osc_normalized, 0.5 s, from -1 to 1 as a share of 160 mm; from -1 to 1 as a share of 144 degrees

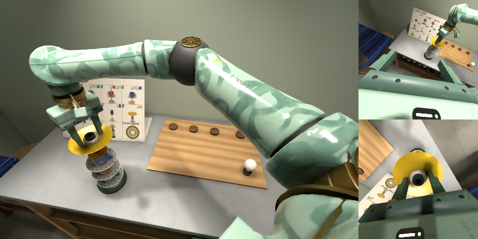R 561 -56 253, 0 1 -100, -26 97 1, 52. L 385 278 469, 70 -48 -53, -56 -83 1, 110. Base. Head -39 40. Camera 134 -53 598, 59 -48 -64, -63 -78 0

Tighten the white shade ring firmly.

[0.001, -0.004, 0.000, 0.000, -0.005, 0.389, 0.06, 0.000, 0.000, 0.000, 0.000, 0.000, 0.000, -1.00, 0.000, 0.000, 0.000, 0.000, 0.000]
